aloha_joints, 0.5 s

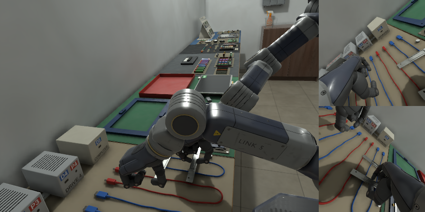R joints -44 64 -55 36 12 -78 78, 468 273 17, 0 0 -100, 100 0 0, 6, tips 18 32 107, 18 60 109, 6 45 63, -10 43 56, -22 42 51. L joints 62 48 -48 79 43 -75 -11, 553 430 69, 0 0 -100, -100 1 0, 19, tips 17 -23 106, 17 -71 108, 7 -43 74, -10 -41 66, -21 -39 60. Torso joints 550. Base. Camera 362 758 444, 34 -84 -42, -94 -33 -10
[1.085, 0.829, -0.836, 1.385, 0.748, -1.303, -0.186, 0.20, 0.017, -0.023, 0.106, 0.017, -0.071, 0.108, 0.007, -0.043, 0.074, -0.010, -0.041, 0.066, -0.021, -0.039, 0.060, -0.772, 1.121, -0.968, 0.635, 0.206, -1.360, 1.367, 0.06, 0.018, 0.032, 0.107, 0.018, 0.060, 0.109, 0.006, 0.045, 0.063, -0.010, 0.043, 0.056, -0.022, 0.042, 0.051, 0.550, 0.000, 0.000, 0.000]

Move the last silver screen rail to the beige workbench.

[1.085, 0.829, -0.836, 1.385, 0.748, -1.303, -0.186, 0.20, 0.017, -0.023, 0.106, 0.017, -0.071, 0.108, 0.007, -0.044, 0.073, -0.010, -0.041, 0.066, -0.021, -0.039, 0.060, -0.791, 1.103, -0.968, 0.583, 0.195, -1.307, 1.383, 0.00, 0.018, 0.040, 0.102, 0.019, 0.050, 0.104, 0.006, 0.045, 0.063, -0.010, 0.043, 0.056, -0.022, 0.042, 0.051, 0.550, 0.000, 0.000, 0.000]
